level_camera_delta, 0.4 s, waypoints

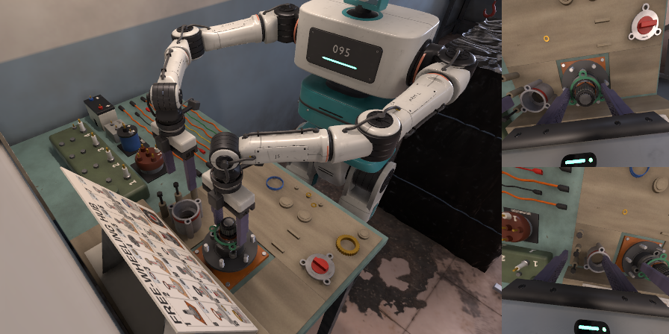R -191 656 663, 0 100 0, 72 0 -69, 85. L -48 683 502, 0 100 0, 69 0 -72, 77. Base. Camera 1602, 1 68 73, 100 -1 0

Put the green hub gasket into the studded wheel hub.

R500500500 L500510500500501500491
